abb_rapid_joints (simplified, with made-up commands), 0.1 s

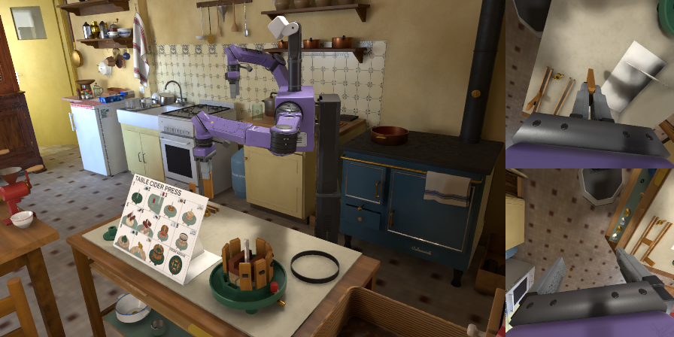R joints 152 54 64 115 -5 -124 100, 370 -206 486, 0 0 -100, 0 100 0, 94. L joints 96 96 89 123 -50 -115 54, 381 409 271, 0 0 -100, 21 98 0, 11. Torso joints 809. Base. Camera -3 1705 794, 14 -93 -35, -99 -14 -4
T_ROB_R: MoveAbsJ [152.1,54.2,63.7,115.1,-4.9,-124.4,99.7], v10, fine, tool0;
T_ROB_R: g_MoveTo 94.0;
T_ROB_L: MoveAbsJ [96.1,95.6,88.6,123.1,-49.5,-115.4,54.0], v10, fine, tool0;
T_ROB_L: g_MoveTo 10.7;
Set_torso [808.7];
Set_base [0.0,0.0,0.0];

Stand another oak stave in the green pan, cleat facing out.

T_ROB_R: MoveAbsJ [152.2,54.2,63.7,115.1,-4.9,-124.5,99.7], v10, fine, tool0;
T_ROB_L: MoveAbsJ [94.9,109.4,91.0,123.7,-48.4,-118.2,46.3], v600, fine, tool0;
T_ROB_L: g_MoveTo 0.0;
